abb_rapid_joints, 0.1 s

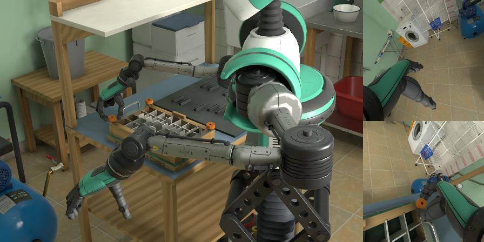R joints 30 34 -18 78 43 -62 -9, 585 -313 894, -1 -2 -100, 97 26 -2, 31, tips 15 24 124, 24 69 125, 6 70 125, -10 41 61, -22 40 54. L joints 88 119 -89 129 83 -51 13, 336 449 1069, 0 0 -100, -100 0 0, 96, tips 15 12 123, 21 -106 124, 4 -106 125, -13 -107 122, -28 -104 102. Torso joints 349. Base. Camera -84 1411 1833, 21 -86 -47, -98 -22 -3
T_ROB_R: MoveAbsJ [30.4,33.7,-17.5,77.7,42.5,-62.4,-8.8], vmax, fine, tool0;
T_ROB_R: g_MoveTo 30.9;
T_ROB_R: Set_thumb [14.6,23.7,124.5];
T_ROB_R: Set_index [23.8,69.2,125.1];
T_ROB_R: Set_middle [6.5,69.9,125.5];
T_ROB_R: Set_ring [-9.7,41.1,61.2];
T_ROB_R: Set_little [-21.7,39.9,54.5];
T_ROB_L: MoveAbsJ [88.4,119.3,-89.1,129.0,82.5,-50.5,12.5], vmax, fine, tool0;
T_ROB_L: g_MoveTo 96.0;
T_ROB_L: Set_thumb [15.1,12.0,123.1];
T_ROB_L: Set_index [21.1,-105.7,124.2];
T_ROB_L: Set_middle [4.0,-106.2,125.3];
T_ROB_L: Set_ring [-12.5,-106.9,121.5];
T_ROB_L: Set_little [-28.1,-104.4,102.2];
Set_torso [349.1];
Set_base [0.0,0.0,0.0];

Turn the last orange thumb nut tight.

T_ROB_R: MoveAbsJ [38.8,33.7,-19.4,63.2,64.6,-67.6,-47.3], vmax, fine, tool0;
T_ROB_R: g_MoveTo 26.2;
T_ROB_R: Set_thumb [14.6,27.7,124.5];
T_ROB_R: Set_index [23.8,67.3,125.1];
T_ROB_R: Set_middle [6.5,66.4,125.5];
T_ROB_R: Set_ring [-9.7,39.9,66.2];
T_ROB_R: Set_little [-20.8,39.0,60.1];
T_ROB_L: MoveAbsJ [88.3,119.2,-89.1,128.8,82.5,-50.5,12.5], vmax, fine, tool0;
Set_base [-0.1,-0.1,0.0];
